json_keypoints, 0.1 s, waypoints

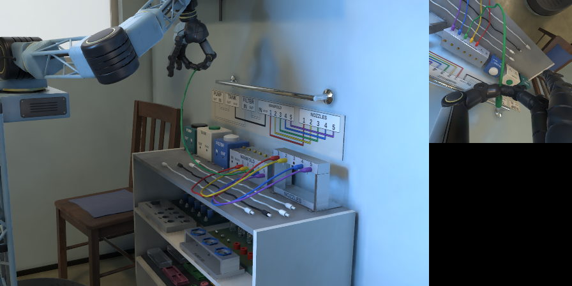R 600 -193 380, 29 17 -94, -51 86 -1, 0, tips 0 -11 158, 30 94 177, 0 7 160, -30 94 177. Camera -270 -1702 491, 52 83 -21, 85 -53 0
{"arm": {"points": [565.2, -213.4, 492.5, 605.6, -201.5, 379.7, 595.3, -184.4, 379.6], "thumb": [0.0, -11.2, 157.8], "index": [30.3, 93.7, 176.7], "middle": [0.0, 6.7, 160.4], "ring": [-30.3, 93.7, 176.7]}}

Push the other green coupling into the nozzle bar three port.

{"arm": {"points": [549.5, -289.2, 502.8, 594.2, -282.5, 391.2, 586.0, -263.9, 390.9], "thumb": [0.0, -0.2, 151.8], "index": [30.3, 94.1, 176.5], "middle": [0.0, -10.3, 149.4], "ring": [-30.3, 94.7, 176.7]}}
